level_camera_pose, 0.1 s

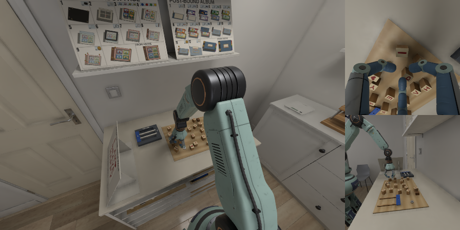R 44 663 473, -1 100 1, -44 -1 90, 30, tips 0 -23 133, 20 12 132, -20 12 132. Base. Camera 722, 0 65 76, 100 0 0
R511666368499600501456499590030t500500500i500500500m500500500 B500500500

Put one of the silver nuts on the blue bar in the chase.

R520668366499600500468500595031t500501499
